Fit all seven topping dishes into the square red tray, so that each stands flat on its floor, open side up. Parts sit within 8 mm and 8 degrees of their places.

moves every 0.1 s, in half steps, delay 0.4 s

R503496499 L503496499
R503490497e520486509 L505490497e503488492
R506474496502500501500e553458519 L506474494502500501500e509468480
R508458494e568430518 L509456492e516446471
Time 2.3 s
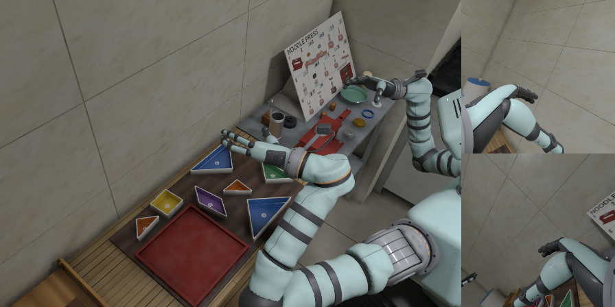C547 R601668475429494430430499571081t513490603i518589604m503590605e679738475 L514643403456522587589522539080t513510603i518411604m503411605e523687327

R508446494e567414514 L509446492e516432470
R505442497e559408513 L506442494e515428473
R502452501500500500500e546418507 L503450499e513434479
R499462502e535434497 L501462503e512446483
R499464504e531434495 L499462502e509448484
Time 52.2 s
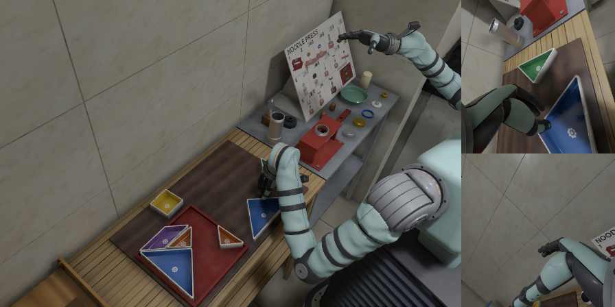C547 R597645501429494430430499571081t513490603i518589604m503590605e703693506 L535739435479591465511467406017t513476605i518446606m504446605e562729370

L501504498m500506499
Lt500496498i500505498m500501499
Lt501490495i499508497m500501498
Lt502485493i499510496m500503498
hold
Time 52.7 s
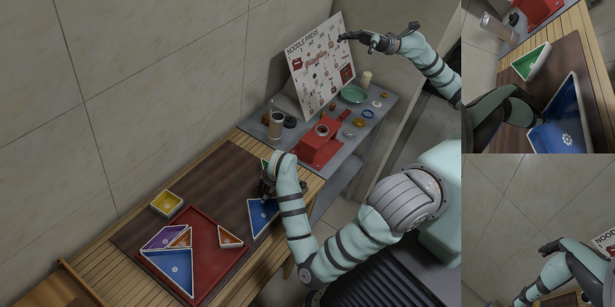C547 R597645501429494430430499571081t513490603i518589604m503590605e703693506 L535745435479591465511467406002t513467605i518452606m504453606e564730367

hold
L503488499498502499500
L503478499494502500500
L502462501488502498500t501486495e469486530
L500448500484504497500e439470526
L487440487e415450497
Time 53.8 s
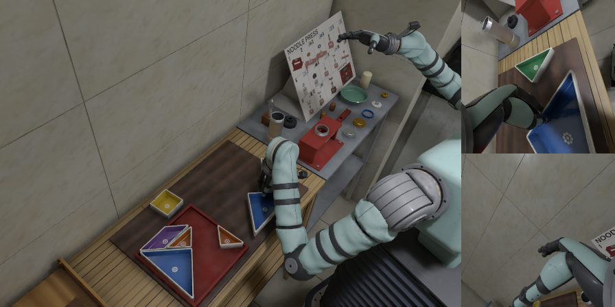C547 R597646502429493430430499571081t513490603i518589604m503590605e702694506 L534735433479588458508459409000t513466605i518453605m503454605e552724369

L432496425e518504459
L434496426e519506468
L434498426e515504473
L437500429e513502481
L447502438e510502489
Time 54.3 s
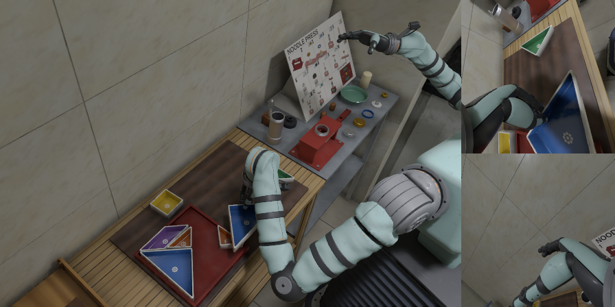C547 R597645501429494430430499571081t513490603i518589604m503590605e703693506 L518729415479588458507459409000t513466605i518453605m503454605e544714351

L457502450e506502496
L473504466
L487506483t500486494
L496502492
hold
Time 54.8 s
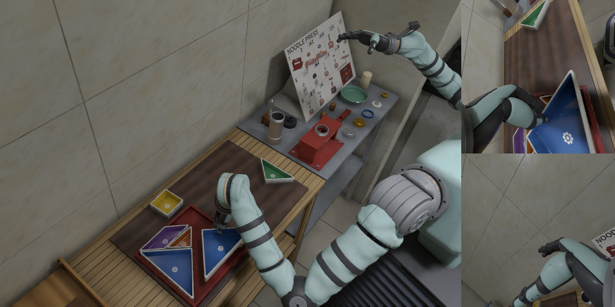C547 R596645501429494430430499571081t513490603i518589604m503590605e703693506 L500730395480589458507459409000t513466605i518453605m503454605e549715344

hold
hold
hold
hold
L502494501
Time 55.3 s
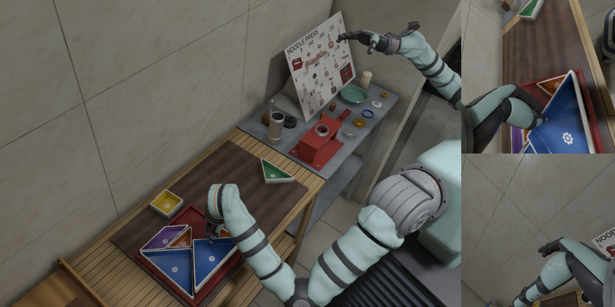C547 R596645501429494430430499571081t513490603i518589604m503590605e702694506 L496731390479588458507458409000t513466604i518453605m503454605e550716343

hold
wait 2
L500504500504500499500
L499512497509500497500
L501518498
L503522499503500499500
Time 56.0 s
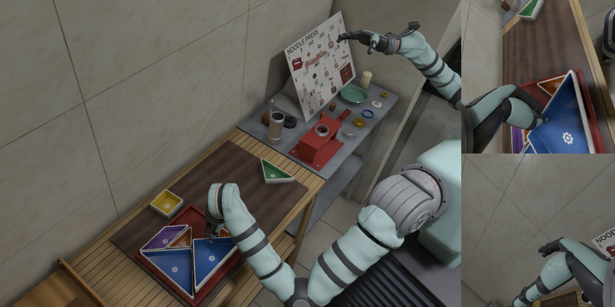C547 R596645501429494430430499571081t513490603i518589604m503590605e702694506 L496731390479588458507458409000t513466604i518453605m503454605e550716344

L502522501e518520516
L502522501
L502520501
L503516499t499486494
L503510499
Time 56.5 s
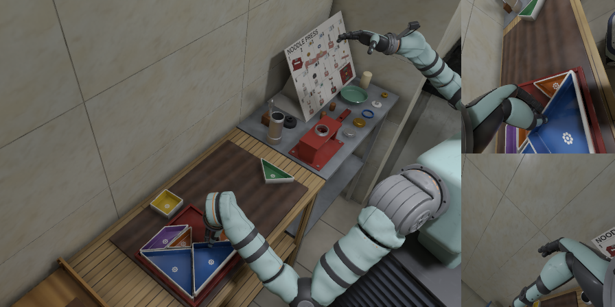C547 R596645501429494430430499571081t513490603i518589604m503590605e702694506 L495736390481591462506463407000t513466604i518454605m503454605e553719345

L503504499
hold
hold
Lt500489496i499507497m500502499
Lt500496499i500502499m500501500
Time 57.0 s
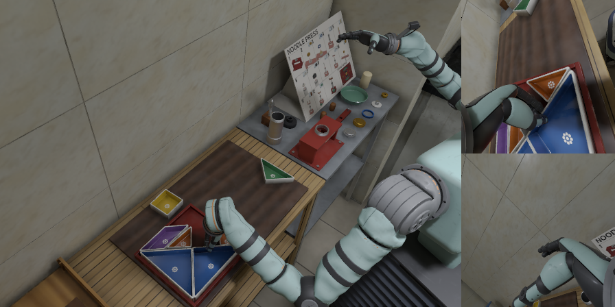C547 R596645501429494430430499571081t513490603i518589604m503590605e702693506 L495742390481591462506463407000t512466604i518454605m503454605e557722348

L503494499t500501500i500499500m500499500
L503492499t500501500i500499500m500498500
Lt500502500i500498500m500498500
Lt500502500i500498500m500497500
Lt500505500i500495500m500495500
Lt500505500i500496500m500496500
Li500498500
hold
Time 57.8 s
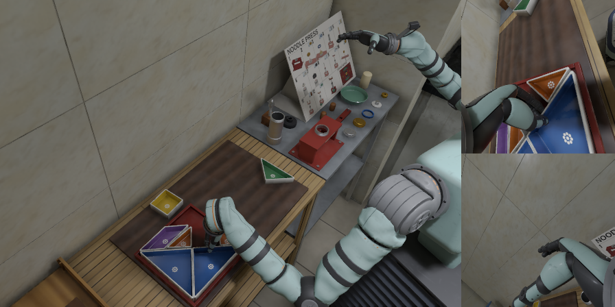C547 R597645501429494430430499571081t513490603i518589604m503590605e702694506 L495742390481591462506463407004t512469605i518451605m503452605e557722348

L502490501t500502500i500499500m500498501
L502480501m500498500
L499470504501502503500
L494460513503506505500e479488508
L484460529504514506500e473490523
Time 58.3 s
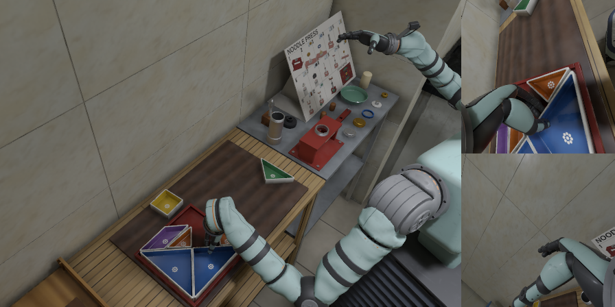C547 R597645501429494430430499571081t513490603i518589604m503590605e702694506 L495742390481591462506463407013t512474605i518447605m503448605e557722348

L474470546505522510500e472494539
L469484557506526513500e479500550
L465492560510528514500e484502554
L465494562510530514500e486502554
L465496562510530514500e485498552
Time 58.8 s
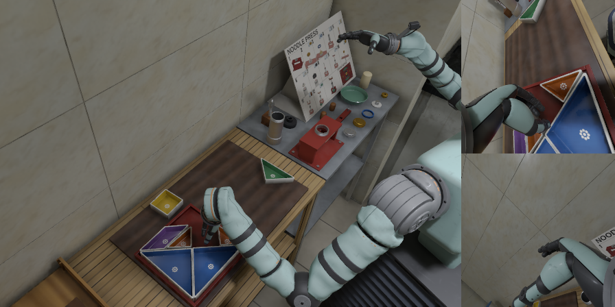C547 R597645501429494430430499571081t513490603i518589604m503590605e702694506 L492734395474590466500465406016t512475605i518446605m503446605e552720349

L465496562512530515500e486494550
L465496562513532513500e484490547
L465498560513530513500e482488547
L463500560513530513500e482484547
L463502560513530511500e481480544
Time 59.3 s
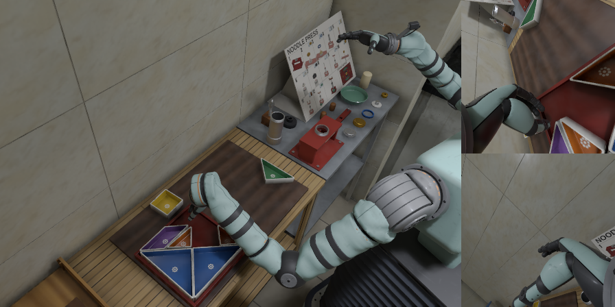C547 R597645501429494430430499571081t513490603i518589604m503590605e702694506 L482733411458589481481471406016t512475605i518446605m503446605e546719363

L467506554514526509500e482480542
L475510542512520508500
L485512527506514506500
L494510513503508503500
hold
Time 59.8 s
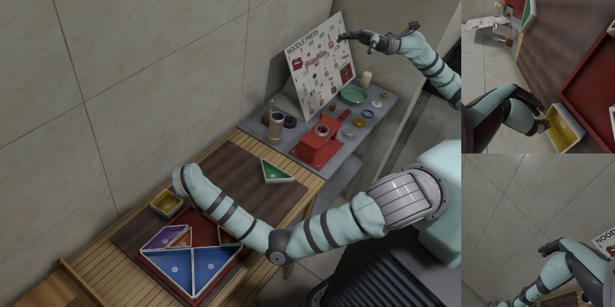C547 R597645501429494430430499571081t513490603i518589604m503590605e703693506 L470733431447584507454479414016t512475605i518446605m503446605e541715375

L503498499
hold
hold
L503508499
L503520499t500496500i500503500m500502500
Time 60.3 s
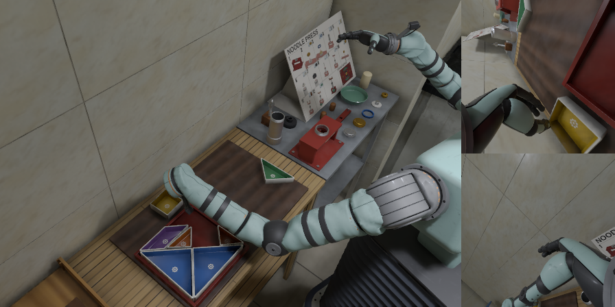C547 R597645501429494430430499571081t513490603i518589604m503590605e703693506 L466736436445582516447481417016t512475605i518446605m503446605e538712380

L503526499t500494500i500505500m500504500
L503528499i500505500m500504500
L503522499t500494500i500506500m500504500
L503510499t500495500i500506500m500504500
L503502499t500495500i500503500m500504500
Lt500496499i500500499m500505500
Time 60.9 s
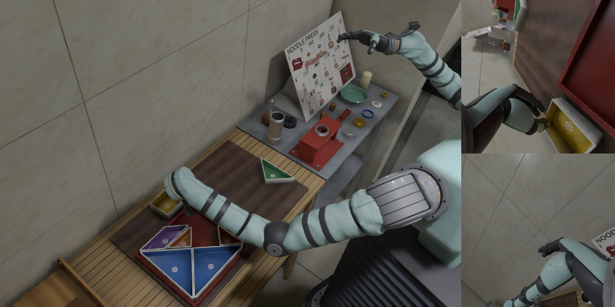C547 R597645501429494430430499571081t513490603i518589604m503590605e703694506 L466741436445582516447481417011t512472605i518449605m503448605e539713380

Lt500499499m500505500
Lt501496499i500504499m501500500
Lt501490497i500508498m501501498
Lt502485495i499511497m501503498
Lt502484494i499511496m500504498
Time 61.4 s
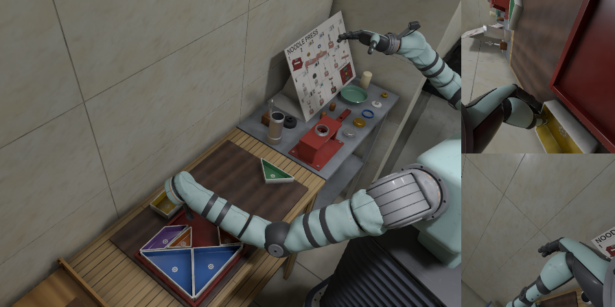C547 R597645501429494430430499571081t513490603i518589604m503590605e703694506 L466744436445582516447481417001t512467605i518453606m503453605e540714380

hold
L503492499
L503484499
L503468499
L503450497
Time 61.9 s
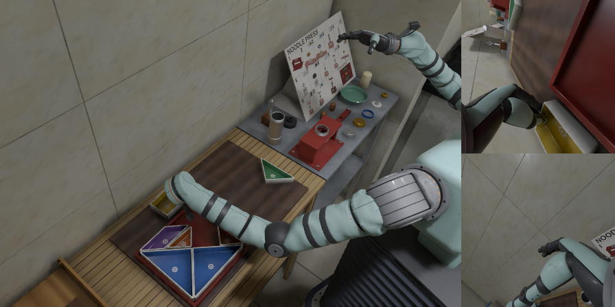C547 R597645501429494430430499571081t513490603i518589604m503590605e703694506 L466744436445582516447481417000t512466605i518454606m504454605e540714380

L509442492500494500500
L518446483499488502500e507508492
L528460473499480502500
L535476463497472501500
L539486458495468503500
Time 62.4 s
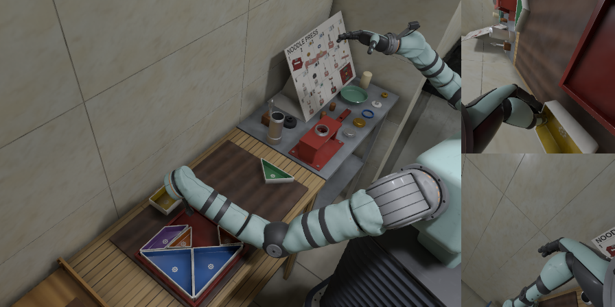C547 R596645501429494430430499571081t513490603i518589604m503590605e703694506 L466737436445582516448481417000t512466605i518454606m503454605e539713380

L542492455495468503500
L545498454496468501500e540530475
L544498456496466501500
L542498455496466501500
L542500455496466499500
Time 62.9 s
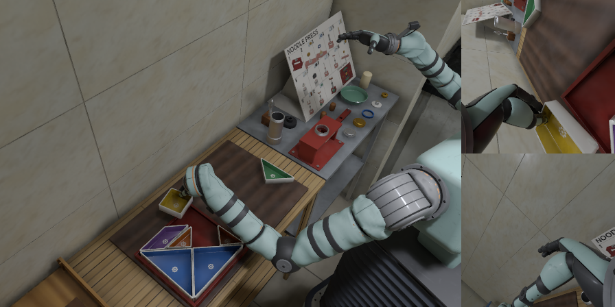C547 R597645501429494430430499571081t513490603i518589604m503590605e703694506 L475730427441581500470477407000t512466605i518454606m503454605e545719372

L538502460496470499500
L532504466496476499500
L523506476496482499500
L513506485496488499500e517510506
L508504490498494499500
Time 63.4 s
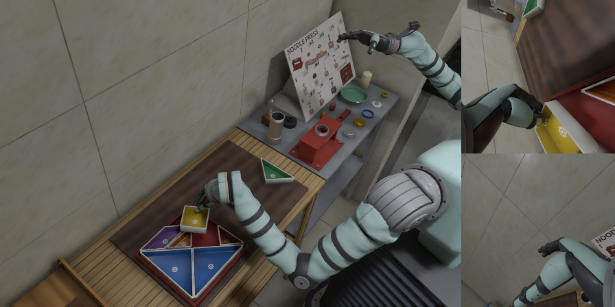C547 R597645501429494430430499571081t513490603i518589604m503590605e703693506 L486730415444580481497475403000t512466605i518454606m503454605e556726365

hold
L503498499
hold
hold
L502500501509492499500
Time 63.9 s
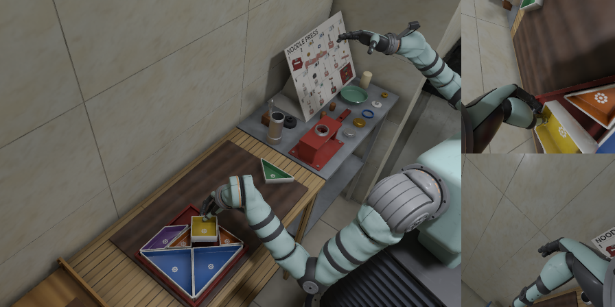C547 R597645501429494430430499571081t513490603i518589604m503590605e702694506 L491732409448580470512472405000t512466605i518454606m503454605e562729364

L500506500517488499500
L501512498513492500500
L503518499
L503522499
L503522499
L503520499
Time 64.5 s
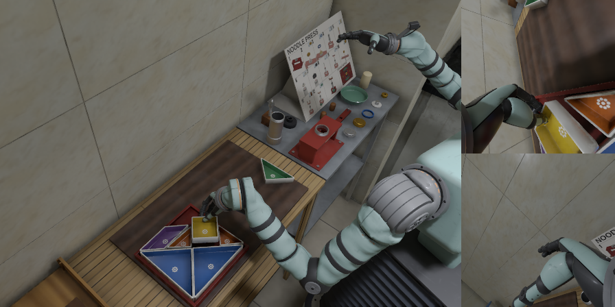C547 R597645501429494430430499571081t513490603i518589604m503590605e702693506 L491733409450582473516478404000t512466605i518454606m503454605e564730364

L503516499502500501500
L501510498
L501506498
hold
hold
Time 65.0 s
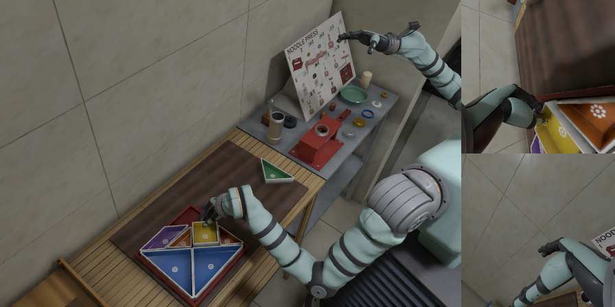C547 R597645501429494430430499571081t513490603i518589604m503590605e702693506 L491739409450583474517480403000t512466605i518454606m503454605e568731362

Lt502488496i499508497
L503496499t501496499i500503499m500501500
L503494499t500501500i500499500m500499500
Lt500501500i500498500m500498500
L500494500t500501500i500498500m500498500
Lt500502500i500498500m500497500
Lt500506499i500495500m500494500
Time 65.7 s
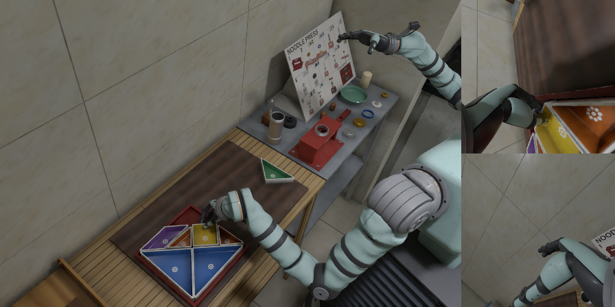C547 R597645501429494430430499571081t513490603i518589604m503590605e702694506 L491742409450583475517481403000t512466605i518454606m503454605e569732361

Lt500507499m500495500
Lt500505499m500498500
Lt500501500i499500499m500501500
L503488499t500502500i499498499m500499500
L503476499
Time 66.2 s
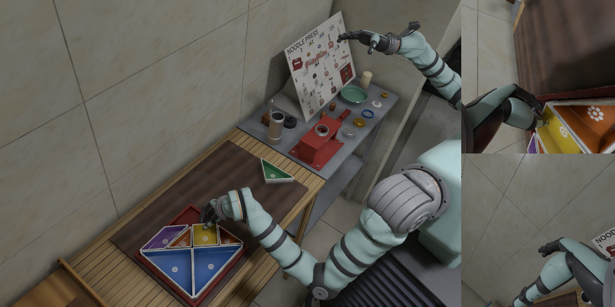C547 R597645501429494430430499571081t513490603i518589604m503590605e702693506 L491742409450583475517481403007t512470605i518451606m503450605e568732361

L505464504501494496500i500498500e488498523
L513458513500488494500m500499500e487498540
L522466524501480490500e491500552
L527478532502474486500
L532488536503470484500
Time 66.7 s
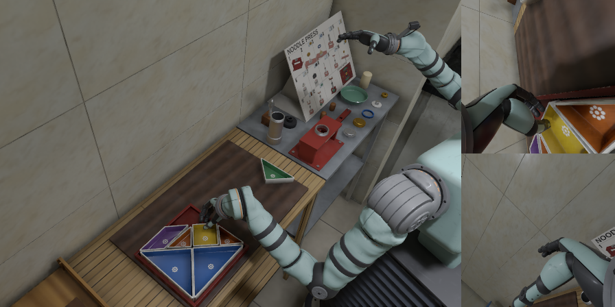C547 R597645501429494430430499571081t513490603i518589604m503590605e702694506 L491739409450583475517481403015t512475604i518447605m503447605e568731362

L534494538505468485500e510500558
L532496538507468485500e506498544
L532496536508470484500e503496537
L533496534508470484500e503496535
L532496536509468486500e506496534
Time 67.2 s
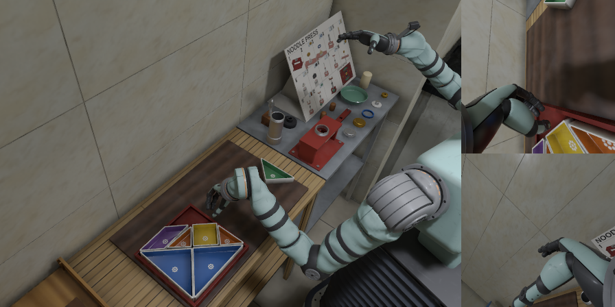C547 R597645501429494430430499571081t513490603i518589604m503590605e702694506 L497733416465588468535480408017t512476604i518446605m503446605e567732376

L532496536509468486500e508496534
L533496534511470487500e510496533
L532496536511470487500e511496529
L531496533511468487500e518496533
L531496533512468489500
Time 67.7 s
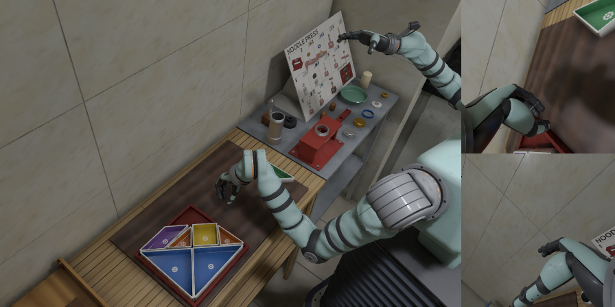C547 R597645501429494430430499571081t513490603i518589604m503590605e703694506 L507733427488594468558480421017t512476604i518446605m503446605e569731387

L533498534514470490500
L534498532514470490500
L534496532513470492500e527496526
L533496534513468492500e518498515
L534498532515468492500e516500508
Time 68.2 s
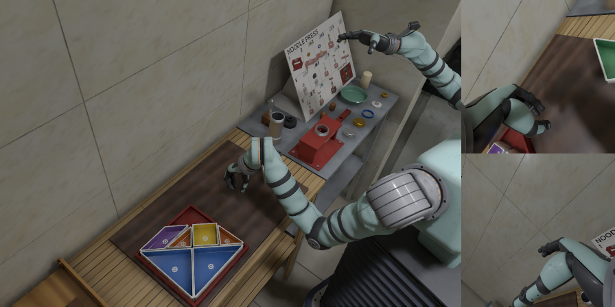C547 R597645501429494430430499571081t513490603i518589604m503590605e703693506 L516733437508597477577479440017t512476604i518446605m503446605e574730396

L534498532517470493500e516502503
L534498532517470493500e515502501
L534496532516470495500e513502498
L534498530516468495500e512502496
L532504530516470495500e509504490
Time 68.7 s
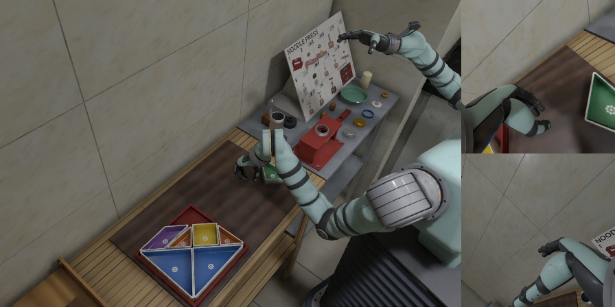C547 R597645502429493430430499571081t513490603i518589604m503590605e703694506 L526733448521598495590479463017t512476604i518446605m503446605e581729402

L529506526514474496500e504506487
L523510520511480499500e497506484
L515514511506488500500e494508481
L507510504504494499500e494504487
Le495502496
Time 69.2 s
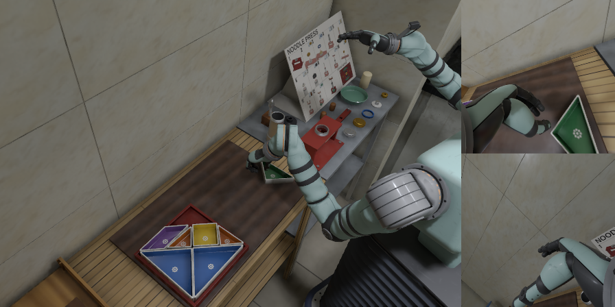C547 R597645502429493430430499571081t513490603i518589604m503590605e703693506 L535733458524596517597478488017t512476604i518446605m503446605e586730401

hold
hold
hold
hold
hold
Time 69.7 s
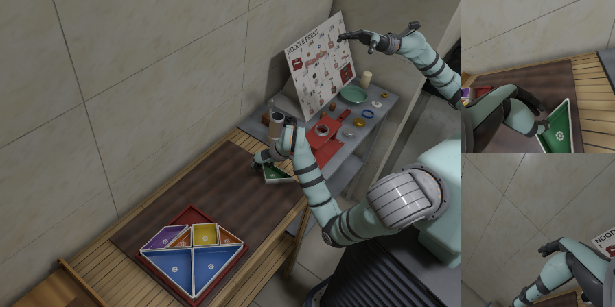C547 R597645502429493430430499571081t513490603i518589604m503590605e703694506 L538736462521594525598479497017t512476604i518446605m503446605e585732398

L499498496
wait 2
L501508498
L501520498t500497500i500502500m500502500e480504477
L501528498t500495500i500504500m500505500e467504466
L499530497i500504500e465504465
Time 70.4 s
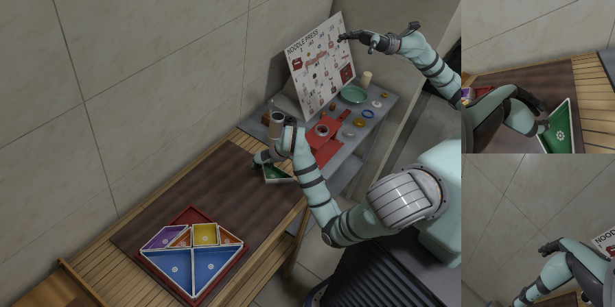C547 R597645502429494430430499571081t513490603i518589604m503590605e702694506 L538736462522594525598478497017t512476604i518446605m503446605e585732398

L499522497t500496500i500504500m500505500e471502474
L499510497t500496500i500504500m500505500e478500484
L501502498t500496500i500504500m500505500
Lt500496500i500505500m500505500
Lt500496500i500505500m500500499
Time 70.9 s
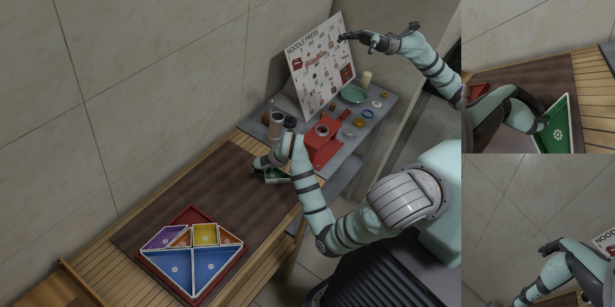C547 R597645501429494430430499571081t513490603i518589604m503590605e703694506 L538743462521594525598479497009t512471604i518450605m503450605e580733391

Lt500498499i500501499m500501499
Lt501492497i499504498m500503498
Lt501488495i499507496m500505498
L501496498t502487495i499508497
L501488498e494496504
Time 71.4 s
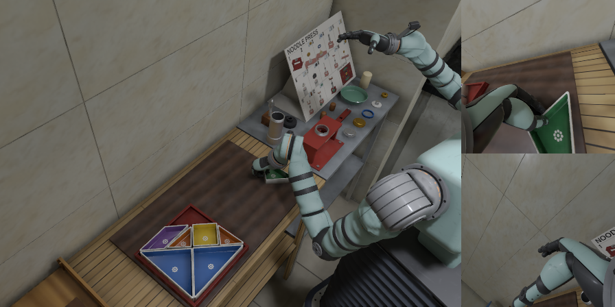C547 R597645501429494430430499571081t513490603i518589604m503590605e702694506 L538744462522594525598478497001t512468605i518454606m503454605e577733389

L501476498t501488495e489494509
L499456496500502500500e482492517
L497442495501504498500e475488523
L490444492501510498500e467486517
L485454489500520500500e461486504
L478470484500528500500e456488487
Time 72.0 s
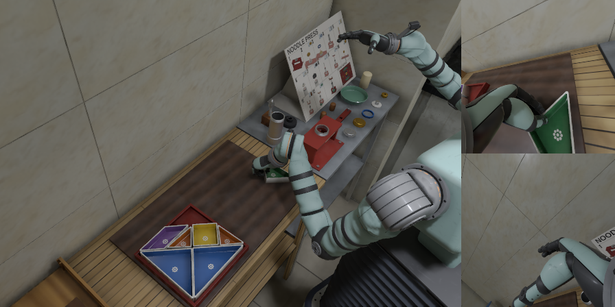C547 R597645501429494430430499571081t513490603i518589604m503590605e703693506 L538742462522594525598478497000t513467604i517455605m503455605e577733389

L473484480501532498500e454488474
L470492477501534498500
L470496477500536500500
L470496477500536500500
L471496478501534498500
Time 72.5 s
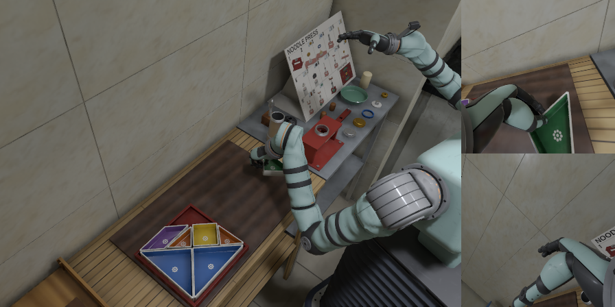C547 R597645502429493430430499571081t513490603i518589604m503590605e703694506 L535730459525594522596478483000t512467604i517455605m503455605e568730390

L471496478501534498500
L471496478500536500500
L471496478500536500500
L471496478500536500500
L471496480500536500500
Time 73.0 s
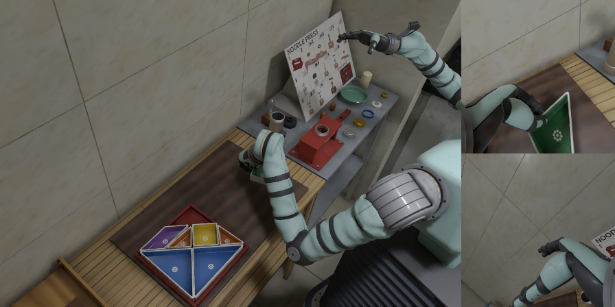C547 R597645501429494430430499571081t513490603i518589604m503590605e703693506 L527730453532594512584477452000t512467604i517455605m503455605e557726381

L473496480498534499500
L473496479498534499500e480486502
L473496479500536500500
L473496479500536500500
L473496479500534500500
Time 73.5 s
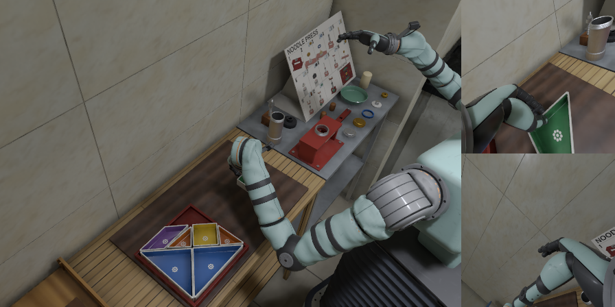C547 R597645501429494430430499571081t513490603i518589604m503590605e703693506 L519730447534594500562477425000t512467604i517455605m503455605e549722375

L473496479500534500500
L473496480498536499500
L473496479497536501500e479478514
L475496479499536502500
L475496479500536500500
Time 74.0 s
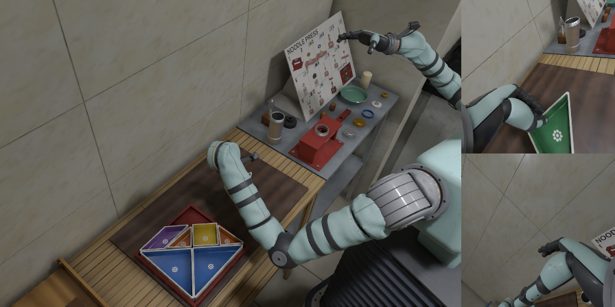C547 R597645501429494430430499571081t513490603i518589604m503590605e703693506 L511730441533594488534476409000t512467604i517455605m503455605e543717374

L475496479498534499500
L473494479497534501500
L473494479499536502500
L475496479499536502500e475466506
L475496479499536502500e474462502
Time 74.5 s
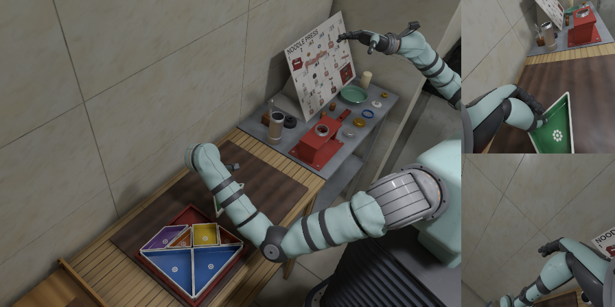C547 R597645501429494430430499571081t513490603i518589604m503590605e703693506 L503730435527594477500476403000t512467604i517455605m503455605e537711376

L476496477497536501500t500488496i500508497m501504499e475460504
L475494479497536501500e476460509
L475496479500534500500e479462512
L477498480500534500500e485466514
L481498481499530502500e487470515
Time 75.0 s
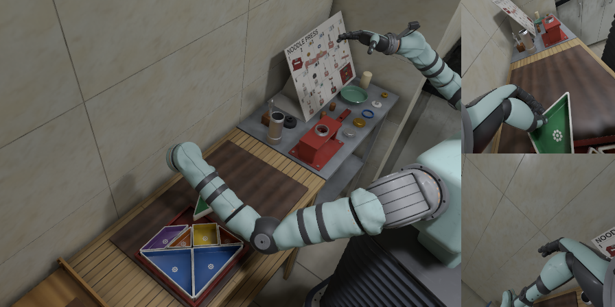C547 R596645501429494430430499571081t513490603i518589604m503590605e703694506 L495730429517593468467475409000t512467604i517455605m503455605e530702376

L486500485499524502500e491478514
L491502489499516502500e494486511
L496504494499508502500e497492509
hold
L503496499
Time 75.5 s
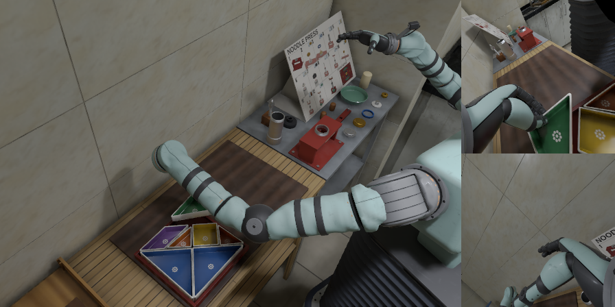C547 R596645501429494430430499571081t513490603i518589604m503590605e703694506 L487730423506593464439475425000t512467604i517456605m504455606e525692378

Lt502487495i500506497
hold
L503496499500502500500
hold
L504498499500498506500
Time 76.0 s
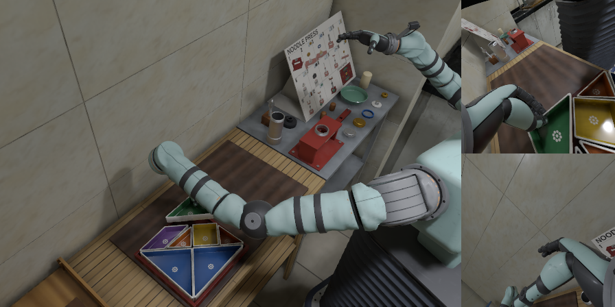C547 R596645501429494430430499571081t513490603i518589604m503590605e703694506 L485732422502593464434474430000t512467604i517456605m504455606e524690379

L507504498504496514500
L508510496504496514500
L505516497
L504520499
L502522501499500502500
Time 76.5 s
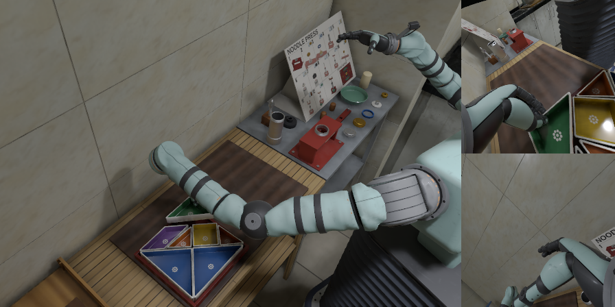C547 R596645501429494430430499571081t513490603i518589604m503590605e703694506 L485732422500593463434473430000t512467604i518456605m504455606e524691379

L502520501
L504514499
L504508499
L503504499
L503502499
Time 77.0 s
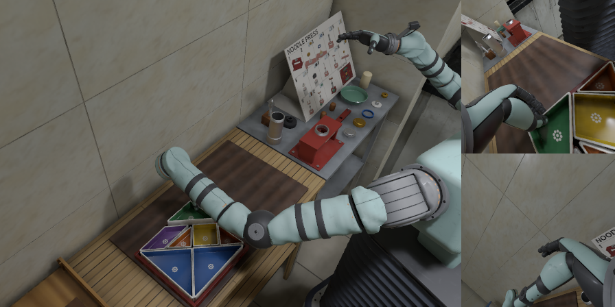C547 R596645501429494430430499571081t513490603i518589604m503590605e703694506 L485738421495593465437470428000t512467604i518456605m504455606e527696376

hold
hold
hold
Lt501493498i499503499m500502499
Lt500499500i500499500m500500501
